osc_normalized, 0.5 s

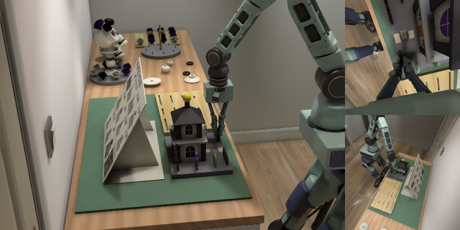R 377 -160 68, 1 0 -100, 100 3 1, 5. Base. Camera 639 1455 918, -6 -90 -43, -100 8 -4

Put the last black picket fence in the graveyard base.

[0.004, 0.002, -0.066, 0.000, 0.000, 0.000, 1.00, 0.000, 0.000, 0.000]
